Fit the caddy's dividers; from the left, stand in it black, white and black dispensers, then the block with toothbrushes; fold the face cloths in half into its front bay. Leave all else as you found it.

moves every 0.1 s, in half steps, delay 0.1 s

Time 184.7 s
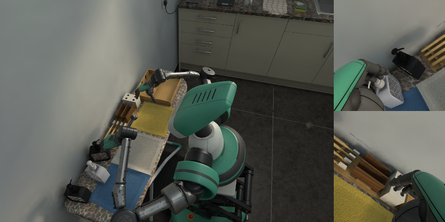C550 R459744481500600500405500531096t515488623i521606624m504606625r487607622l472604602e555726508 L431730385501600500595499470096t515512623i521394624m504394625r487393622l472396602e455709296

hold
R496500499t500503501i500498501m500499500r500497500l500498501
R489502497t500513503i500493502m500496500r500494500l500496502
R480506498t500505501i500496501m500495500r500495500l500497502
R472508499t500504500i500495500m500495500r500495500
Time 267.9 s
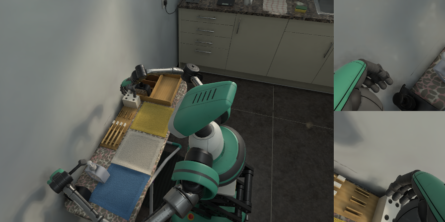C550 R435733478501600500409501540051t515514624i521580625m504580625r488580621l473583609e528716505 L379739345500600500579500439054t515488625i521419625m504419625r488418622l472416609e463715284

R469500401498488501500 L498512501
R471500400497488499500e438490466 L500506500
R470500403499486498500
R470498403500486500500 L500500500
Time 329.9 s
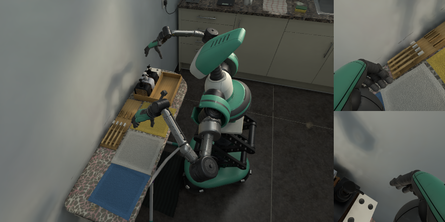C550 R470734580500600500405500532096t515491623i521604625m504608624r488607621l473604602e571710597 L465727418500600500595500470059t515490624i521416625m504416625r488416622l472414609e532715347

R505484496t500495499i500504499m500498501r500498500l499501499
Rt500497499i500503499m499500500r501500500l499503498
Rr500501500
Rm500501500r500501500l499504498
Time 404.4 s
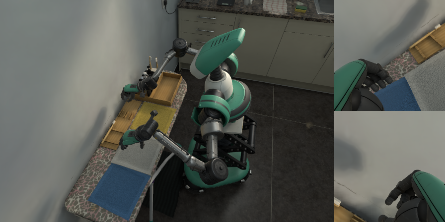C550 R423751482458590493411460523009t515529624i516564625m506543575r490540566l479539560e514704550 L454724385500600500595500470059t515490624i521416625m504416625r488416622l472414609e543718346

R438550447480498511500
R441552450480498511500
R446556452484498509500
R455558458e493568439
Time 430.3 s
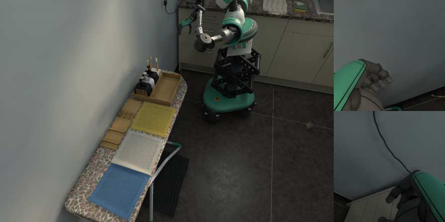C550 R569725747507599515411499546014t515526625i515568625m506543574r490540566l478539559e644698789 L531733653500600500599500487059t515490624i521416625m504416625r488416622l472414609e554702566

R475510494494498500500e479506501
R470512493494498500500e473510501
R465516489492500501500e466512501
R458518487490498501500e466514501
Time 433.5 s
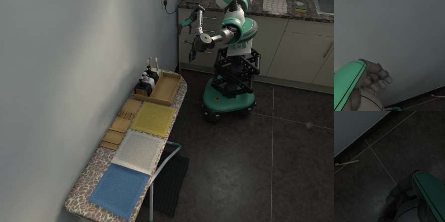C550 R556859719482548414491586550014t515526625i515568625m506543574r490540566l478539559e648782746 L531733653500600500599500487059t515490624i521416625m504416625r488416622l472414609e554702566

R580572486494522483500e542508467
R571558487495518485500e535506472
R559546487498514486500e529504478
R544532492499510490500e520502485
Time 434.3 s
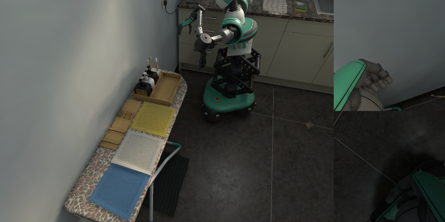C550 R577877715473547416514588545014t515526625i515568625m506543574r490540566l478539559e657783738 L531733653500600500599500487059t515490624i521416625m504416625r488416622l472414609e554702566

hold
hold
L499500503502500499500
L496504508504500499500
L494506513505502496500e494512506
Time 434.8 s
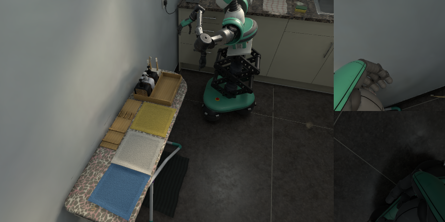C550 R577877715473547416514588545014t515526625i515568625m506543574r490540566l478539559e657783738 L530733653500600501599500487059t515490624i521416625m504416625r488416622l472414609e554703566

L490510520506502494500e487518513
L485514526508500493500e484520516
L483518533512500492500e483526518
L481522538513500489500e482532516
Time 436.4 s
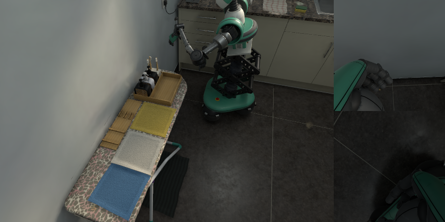C550 R577877715473547416514588545014t515526625i515568625m506543574r490540566l478539559e657783738 L513772685540576551590456496059t515490624i521416625m504416625r488416622l472414609e550745584

L491634499517470467500e560588516
L500644487512468467500e568584513
L513652477510466467500e577578510
L527658466506466468500e582570507
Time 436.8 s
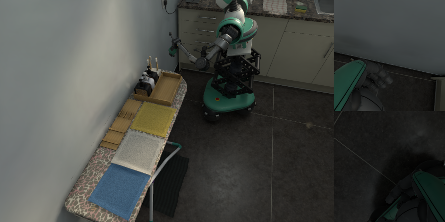C550 R577877715473547416514588545014t515526625i515568625m506543574r490540566l478539559e657783738 L512800685544559568576435508059t515490624i521416625m504416625r488416622l472414609e561764587

L539658458502466468500e586560505
L553658451500466468500e586552505
L564652445496466470500e587542503
L575644439495468472500e585534501
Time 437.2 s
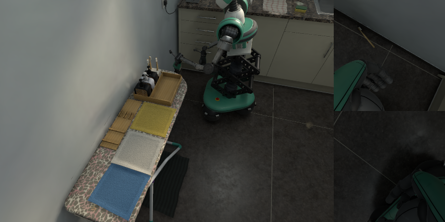C550 R577877715473547416514588545014t515526625i515568625m506543574r490540566l478539559e657783738 L523837675537548580552418525059t515490624i521416625m504416625r488416622l472414609e583779589

L583632439493472473500e582526500
L587620439492476475500e577520502
L587604444491478478500e570514502
L584588447491480480500e561510501
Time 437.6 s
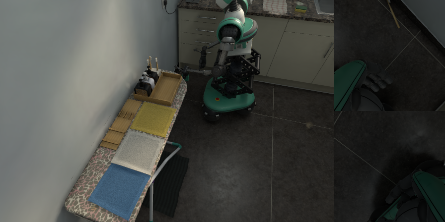C550 R577877715473547416514588545014t515526625i515568625m506543574r490540566l478539559e657783738 L538860663532545583533412535059t515490624i521416625m504416625r488416622l472414609e596783589

L579574453492484482500e552506499
L566560459491486486500e544502498
L553544468492490490500e534500499
L539528479496494493500
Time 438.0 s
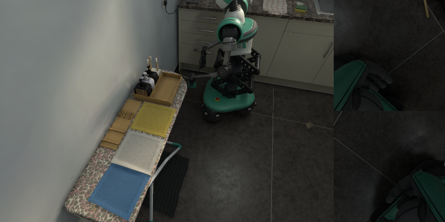C550 R577877715473547416514588545014t515526625i515568625m506543574r490540566l478539559e657783738 L555875653527547584517412544059t515490624i521416625m504416625r488416622l472414609e609784589

L522514489499496496500
L507506496
hold
hold
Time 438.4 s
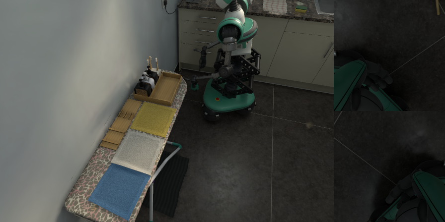C550 R577877715473547416514588545014t515526625i515568625m506543574r490540566l478539559e657783738 L558877652526547584514412545059t515490624i521416625m504416625r488416622l472414609e610784589

hold
Lt506497501i500495500m500499500
Lt533480498i501480497m500488501r500494500l500499500
Lt552456485i503462488m500469500r498480499l497491497
Lt548435466i504455480m501449490r497459491l493481491
Lt515428454i504465480m501446477r496454483l490473484
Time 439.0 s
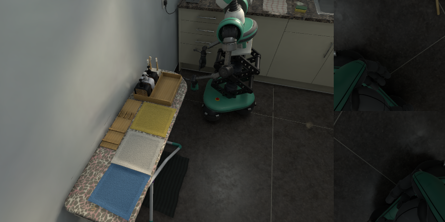C550 R577877715473547416514588545014t515526625i515568625m506543574r490540566l478539559e657783738 L557877652526547584514412545057t558463619i523388619m504394627r487402622l471408608e610784589

Lt490445462i503482487m501463478r497467483l491476482
Lt483469478i501492493m500483486
Lt492491494i501495494m500494494r499490491l498493493
Lt493498501i501496495r499493493l499495495
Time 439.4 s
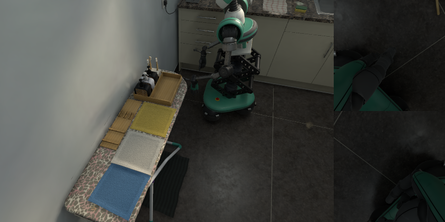C550 R577877715473547416514588545014t515526625i515568625m506543574r490540566l478539559e657783738 L557877652526547584514412545029t560398574i526360601m504348604r483362604l461381589e610784589

Rt506502500i499504501m500500502 Lt496499501i500500499
Rt531516496i500523500m499502517r500499508l501499502 Li500501500
Rt548536483i501552490m497534547r498512538l499501519 Li500497496
Rt545552467i510565475m495587540r492556553l491525542
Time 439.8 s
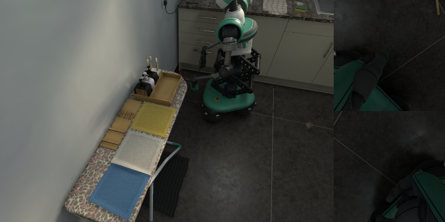C550 R577877715473547416514588545014t525530625i515574626m506543579r490540567l479539560e657783738 L557877652526547584514412545028t556397575i526361603m504346602r482356598l460377586e610784589

Rt517559457i510547477m498605508r493599526l481569534
Rt495545465i508522484m501577480r494591494l482581506
Rt486525480i504506494l488557485
Rt489509494i502505495m502508492r500515488l498518488
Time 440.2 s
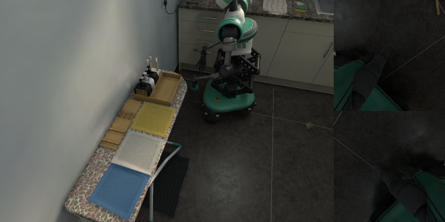C550 R577877715473547416514588545031t564598578i525638603m503649606r482636606l460611596e657783738 L557877652526547584514412545028t556396575i526360601m504346602r482355598l460377585e610784589

Rt494504498i502505495r500505495l500505494
R502504499499500498500m500501499l500504496e497502511 L502504499
R504516499l500504496e495508529 L504516499499500498500e506518506
R504532499e494520540 L506532498e509536510
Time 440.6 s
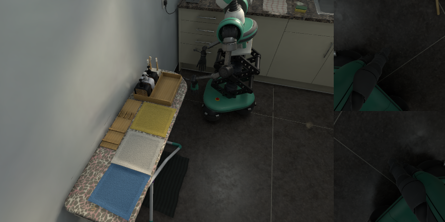C550 R578878715473547416514588545029t556604574i527644597m505653602r482644598l460623586e656784741 L558878652526547584514412545028t556396575i526360601m504346602r482355598l460377585e611785589

R504544499t501500500e491532543 L504544499499500498500e509548510
R504554499499500498500e487538538 L502554499e506554511
R502552499t499500500e487540532 L502552499e505552509
R502546499t497501500e492540528 L502546499500500500500e506550504
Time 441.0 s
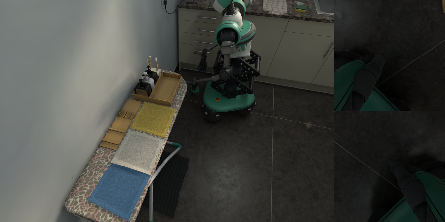C550 R579887714474547416515588545030t557604574i527644597m504653602r482645597l460623585e655789747 L559887651527547584513412545028t556396575i526360601m504346602r482355598l460377585e612793591

R500542500e496540527 L502542499e506548500
R500540500t496501500e496542525 L500542500e504550501
R501540502t501499500e496542525 L500542500e504550501
R500540500t502499500e496542525 L501540502e506550500
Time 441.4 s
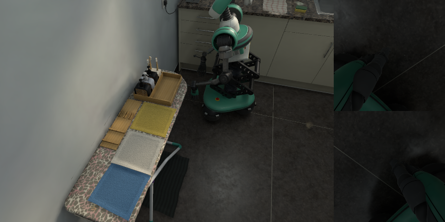C550 R579897714474547416515588545029t553605574i527644597m504653602r482645597l460623585e653798752 L559896651527547584513412545028t556396575i526360601m504346602r482355598l460377585e613803591

R500542500e493544523 L500542500e505550503
R498542501e493542523 L498542501e505550503
R496538501e493542523 L498538501e505548503
R498538501e494540525 L496536501e507548502
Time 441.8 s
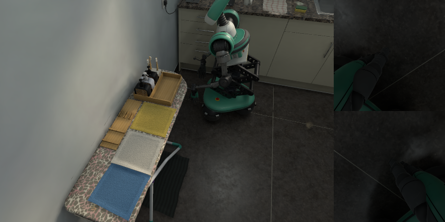C550 R579906714474547416515588545030t555604574i527644597m504653602r482645597l460623585e652807757 L559906651527547584513412545028t556396575i526360601m504346602r482355598l460377585e614814592

R498534501e494540527 L496534501e508548504
R494526502501500502500e496536531 L494526502501500502500e511546503
R492510503e494520527 L494512502e512530504
R494500502 L494500502
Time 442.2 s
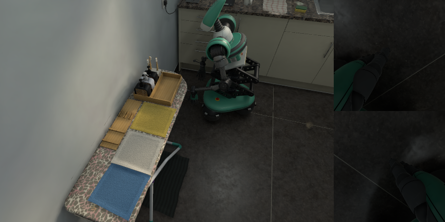C550 R578913715474548416515588545030t555604574i527644597m504653602r482645597l460623585e651815763 L558913652527547584514412545028t556396575i526360601m504346602r482355598l460377585e616824592

R496496501
hold
hold
hold
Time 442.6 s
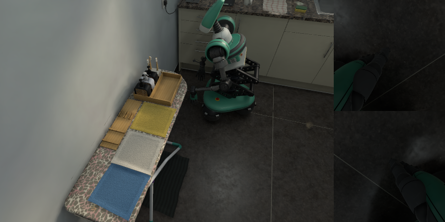C550 R577912715474547416515588545030t555604574i527644597m504653602r482645597l460623585e650815765 L557912652527547584514412545028t555396575i526360601m504346602r482355598l460377585e616825593

R503490501 L504504499501506502500
R504478501 L506506500499514504500
R505466503501500502500 L506508500498520507500
R505458503 L509510501498526507500
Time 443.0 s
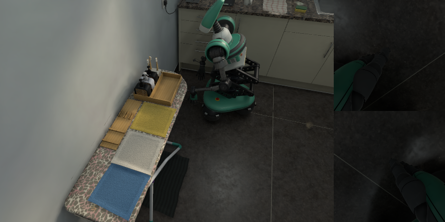C550 R578909715473547416515588545030t555604574i527644597m504653602r482645597l460623585e652813767 L558913652531548582519412544028t556396575i526360601m504346602r482355598l460377585e615825592

R506450504 L509510501499530509500
R507446502 L511512501499534509500
R507446502 L510512499497534509500
R506444504 L511512501497534509500
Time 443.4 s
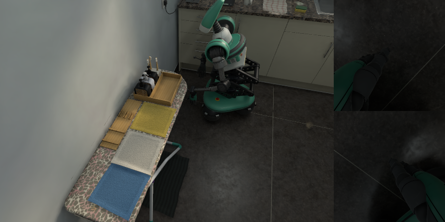C550 R579899716473548416514588545030t555604574i527644597m504653602r482645597l460623585e655807772 L561916652546551573533414539028t555396575i526360601m504346602r482355598l460377585e611826590

R508444504 L511512503497534511500
R499498498 L498496501501490497500
R499496496 L491490499
hold
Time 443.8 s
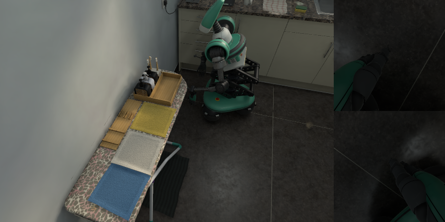C550 R579897716473547416514588545030t555604574i527644597m504653602r482645597l460623585e655807772 L562917652551553567541416536028t556396575i526360601m504346602r482355598l460377585e610826590

hold
hold
Re508504491
Re522516472
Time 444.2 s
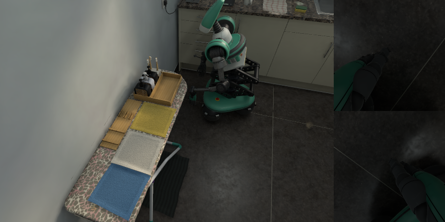C550 R579896715473547416514588545030t555604574i527644597m504653602r482645597l460623585e655807772 L561916651548552571537415537028t556396575i526360601m504346602r482355598l460377585e611826590

Re536526450
Re540530436
Re537530429
R500500500e534530424
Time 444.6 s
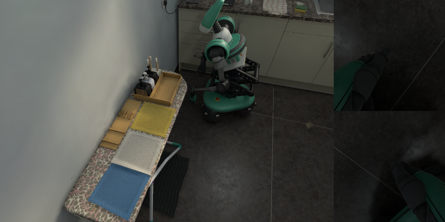C550 R579896715473547416514588545030t555604574i527644597m504653602r482645597l460623585e663813760 L561916652548552571537415538028t556396575i526360601m504346602r482355598l460377585e611826590

Re528530419
R500500500e522528413
Re516524408
R500500500e509522406
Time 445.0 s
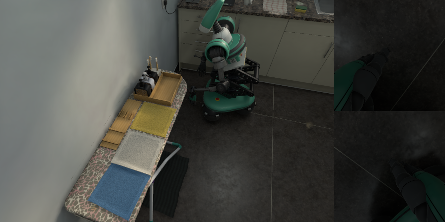C550 R579896715473547416514588545030t555604574i527644597m504653602r482645597l460623585e667818742 L561916651548552571537415538028t556396575i526360601m504346602r482355598l460377585e611826590

R500500500e501520415
Re499512448
R500500500
hold
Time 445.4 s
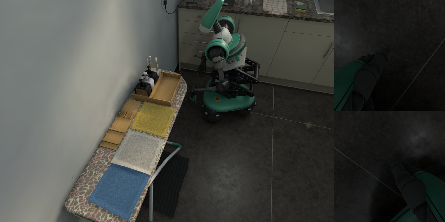C550 R579897715473547416514588545030t555604574i527644597m504653602r482645597l460623585e667821731 L561916652548552571537415538028t556396575i526360601m504346602r482355598l460377585e611826590

R500500500500502500500
hold
L500500500500502500500
L502504499499508503500
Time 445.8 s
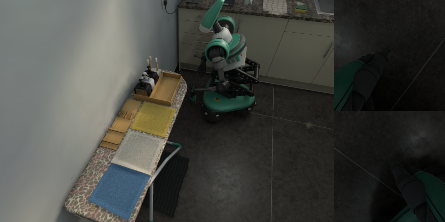C550 R579897715473547416514588545030t555604574i527644597m504653602r482645597l460623585e667821730 L561916652549552570537415537028t556396575i526360601m504346602r482355598l460377585e611826590

L506508500499514504500
L509512501498520507500
L509514501498526507500
L509516501499530509500
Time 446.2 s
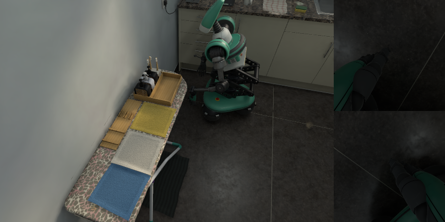C550 R579897715473547416514588545030t555604574i527644597m504653602r482645597l460623585e667821730 L563918651554554564544417534028t556396575i526360601m504346602r482355598l460377585e609826590

L511516501497532509500
L513516502497532509500
L511516503497532509500
L513518502499532509500
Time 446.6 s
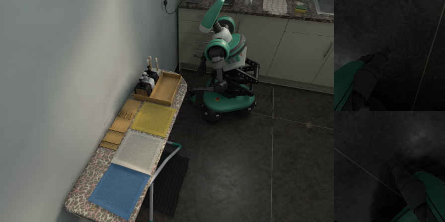C550 R579897715473547416514588545030t555604574i527644597m504653602r482645597l460623585e667821730 L566922651565559547557421522028t556396575i526360601m504346602r482355598l460377585e605827589

L511516503499532509500
L511516503497530509500
L513516502497530509500
L514518504499532509500
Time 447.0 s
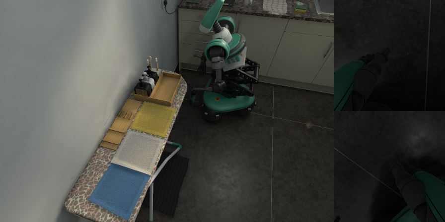C550 R579897715473547416514588545030t555604574i527644597m504653602r482645597l460623585e667821730 L568926651569564533565424511028t556396575i526360601m504346602r482355598l460377585e602827590

L513518502499532509500
L513516502497532509500
L513516502497532509500
L516518503499532509500
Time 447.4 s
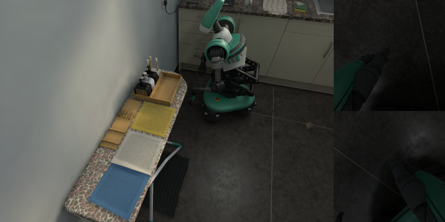C550 R579897715473547416514588545030t555604574i527644597m504653602r482645597l460623585e667821730 L571930651571569513570429494028t556396575i526360601m504346602r482355598l460377585e599828591

L514516504499532509500
L516516503499532509500
L514518504499530511500
L513522502499530511500
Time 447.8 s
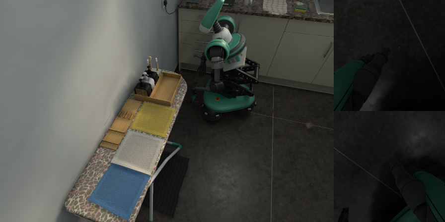C550 R579897715473547416514588545030t555604574i527644597m504653602r482645597l460623585e667821730 L574934651568573499571433480028t556396575i526360601m504346602r482355598l460377585e598829592

L511528503498526507500
L507538502
L503546501499504503500
L502550499
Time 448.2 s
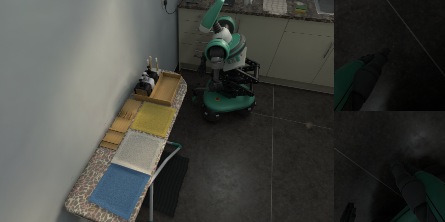C550 R579897715473547416514588545030t555604574i527644597m504653602r482645597l460623585e667821730 L576941651564576489570436470028t556396575i526360601m504346602r482355598l460377585e596830596

L500550500
L500550500
L498544501
L500534500
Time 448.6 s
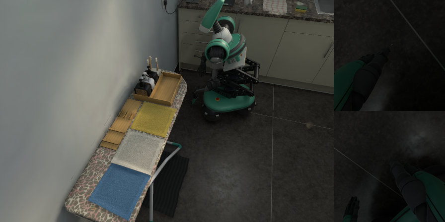C550 R579897715473547416514588545030t555604574i527644597m504653602r482645597l460623585e667821730 L576951651564576488571436470028t556396575i526360601m504346602r482355598l460377585e593832604

L500522500
L500510500
hold
hold
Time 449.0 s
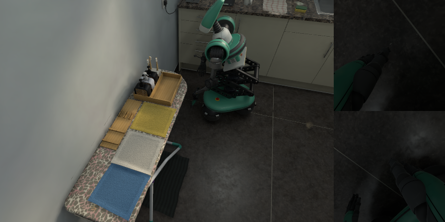C550 R579897715473547416514588545030t555604574i527644597m504653602r482645597l460623585e667821730 L576955651564576488571436470028t556396575i526360601m504346602r482355598l460377585e590833610

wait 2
L500506500
L500512500
L500514500
L500514500
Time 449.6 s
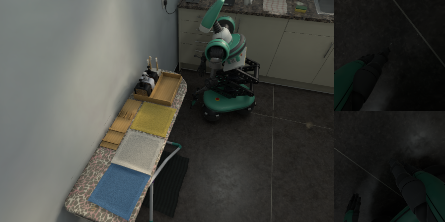C550 R579897715473547416514588545030t555604574i527644597m504653602r482645597l460623585e667821730 L576957651564576488571436470028t556396575i526360601m504346602r482355598l460377585e589833611

L500514500
L500514500
hold
hold
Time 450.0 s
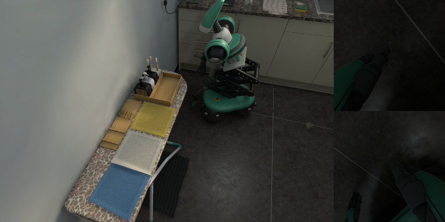C550 R579897715473547416514588545030t555604574i527644597m504653602r482645597l460623585e667821730 L576960650564576488571436470028t556396575i526360601m504346602r482355598l460377585e587833616

L502500499
hold
L500502500
L500504500
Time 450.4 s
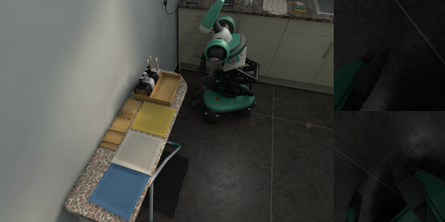C550 R579897715473547416514588545030t555604574i527644597m504653602r482645597l460623585e667821730 L576960651564576488571436470028t556396575i526360601m504346602r482355598l460377585e586833617

L500506500
hold
hold
hold
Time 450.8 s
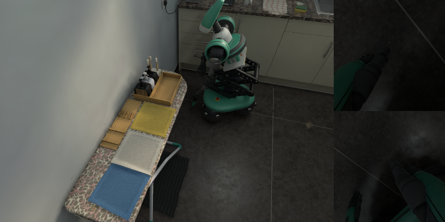C550 R579897715473547416514588545030t555604574i527644597m504653602r482645597l460623585e667821730 L576961651564576488571436470028t556396575i526360601m504346602r482355598l460377585e585833619

hold
hold
hold
L499502498
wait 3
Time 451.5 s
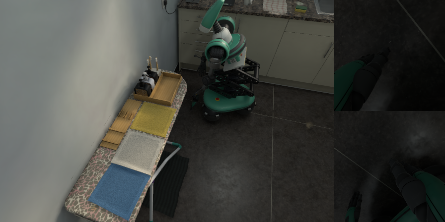C550 R579897715473547416514588545030t555604574i527644597m504653602r482645597l460623585e667821730 L576961650564576488571436470028t556396575i526360601m504346602r482355598l460377585e585833619

L501502502
L500504500
hold
hold
